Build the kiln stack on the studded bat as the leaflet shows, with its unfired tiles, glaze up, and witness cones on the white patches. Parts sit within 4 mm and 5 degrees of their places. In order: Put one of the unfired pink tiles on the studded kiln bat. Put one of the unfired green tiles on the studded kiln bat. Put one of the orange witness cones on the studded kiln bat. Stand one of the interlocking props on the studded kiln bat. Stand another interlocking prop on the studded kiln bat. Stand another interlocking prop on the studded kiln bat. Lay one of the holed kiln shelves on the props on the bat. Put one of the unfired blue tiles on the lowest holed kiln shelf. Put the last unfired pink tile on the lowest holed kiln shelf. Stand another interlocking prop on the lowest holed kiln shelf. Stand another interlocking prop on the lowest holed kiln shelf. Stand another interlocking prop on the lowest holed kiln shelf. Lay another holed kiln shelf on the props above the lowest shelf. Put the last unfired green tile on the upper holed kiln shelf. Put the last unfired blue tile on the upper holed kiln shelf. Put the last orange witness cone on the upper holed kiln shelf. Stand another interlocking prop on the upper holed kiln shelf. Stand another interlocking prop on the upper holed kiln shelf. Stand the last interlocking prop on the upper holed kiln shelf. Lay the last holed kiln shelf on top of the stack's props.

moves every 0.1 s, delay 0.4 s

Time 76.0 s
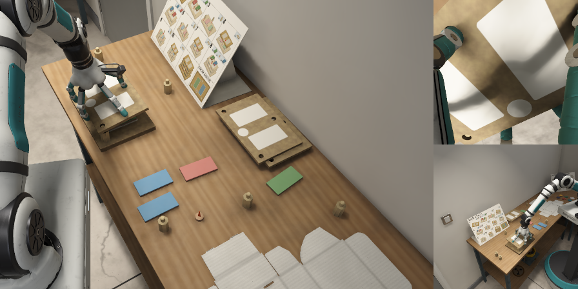C551 R422727476511599508417514447136t500419646i606465635m542561647r458560647l397466637e421597394

R500499498m501465498r498465497
hold
hold
R500497499
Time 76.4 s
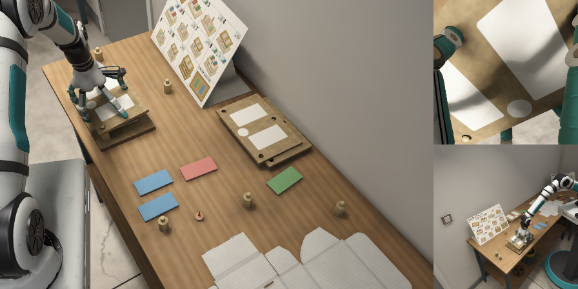C551 R422729476511599508417514447137t500419646i606465635m542561647r458560647l397466637e421598395

hold
hold
hold
Rt500544498m502465498r497465497
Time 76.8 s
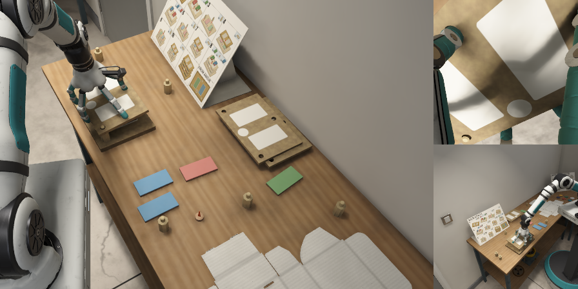C551 R422729476511599508416513447137t500419646i606465635m542561647r457560647l397466637e421598395

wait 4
R500499499500500500500t500527502i496502503m499479500r499478500l502501502
Rt500505501i499500501m500496500r500496500l500500501
Rt500499500i500500501m501500500r499500500l499500500
Rm501501500r499501500
Rt500496499m501503500r499503500l501500500
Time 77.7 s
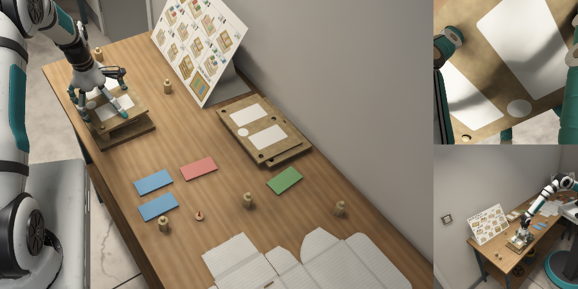C551 R422729476511599508417514447137t500419646i606465635m542561647r457560647l397466637e421598395

Ri503499498m502503500r498503500l499500499
Rt500498500m504505500r496505500l494498495
Rt500500501i507498494l491497493
Rt500501501i506499495l493498495
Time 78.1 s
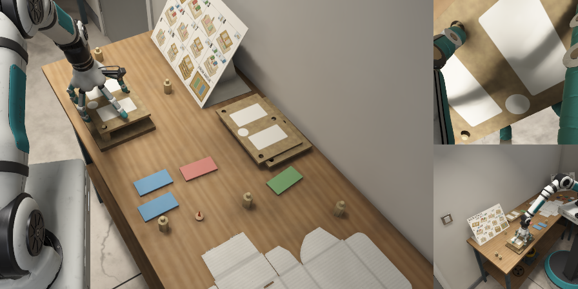C551 R422729476511599508417514447137t500418646i604465637m543561647r457560647l397466637e421598395

Rt500502500i505499495m502501499
Rt500502500l495499496
Rt500502500l495498495
Rt500501500i504499496
